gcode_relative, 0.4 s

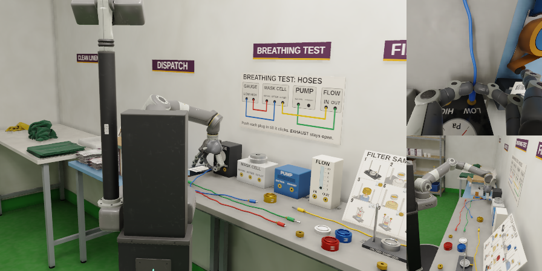R 746 -148 38, 14 2 -99, 64 76 11, 1, tips 0 -14 158, 30 105 171, 0 10 160, -30 106 171. Base. Camera -1254 -209 616, 98 5 -19, 6 -100 1

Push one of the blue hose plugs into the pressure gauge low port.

G91 G1 X8.3 Y-8.0 Z2.9 A-0.5 B-0.6 C0.2 S0.0
M100 (thumb) 0.0 1.2 -0.7
M100 (index) 0.0 -6.2 2.7
M100 (middle) 0.0 -2.1 -1.0
M100 (ring) 0.0 -5.2 2.5
M100 (base) -0.3 0.0 0.0
